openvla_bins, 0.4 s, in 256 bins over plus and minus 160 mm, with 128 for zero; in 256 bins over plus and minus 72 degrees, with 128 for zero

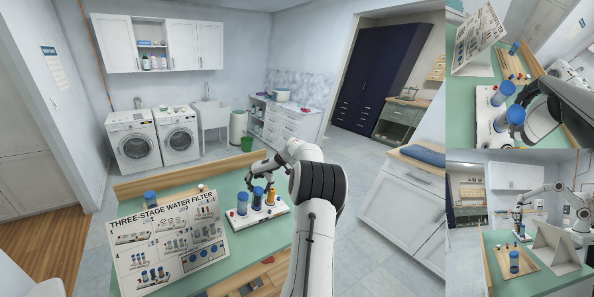R 187 213 906, -1 88 47, -94 -16 30, 49, tips 21 30 177, 34 100 178, 9 99 178, -14 61 80, -31 59 73. Base. Camera 1644, 0 -88 -48

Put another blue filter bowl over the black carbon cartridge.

129 128 127 128 183 158 63 128 127 128 128 128 128 128 128 128 128 128 128 128 128 128 128 128 128
